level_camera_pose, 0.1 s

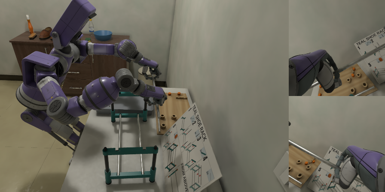R 85 533 727, 24 96 17, 97 -25 4, 1, tips 18 34 106, 19 56 108, 7 45 63, -10 42 56. L 76 529 959, 25 96 -11, -97 25 -4, 1, tips 18 -34 106, 19 -56 108, 7 -44 63, -10 -42 56. Base. Camera 830, 2 56 83, 100 -4 0
R521633432524596517597475504001t500500500i500500500m500500500r500500500 L519632490525596489403525496001t500500500i500500500m500500500r500500500 B500500500

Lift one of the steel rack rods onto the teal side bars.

R522633432523596516597476504000t501504498i501495498r500499500 L519632490525596489403524496000t501495498i501505497 B470499459
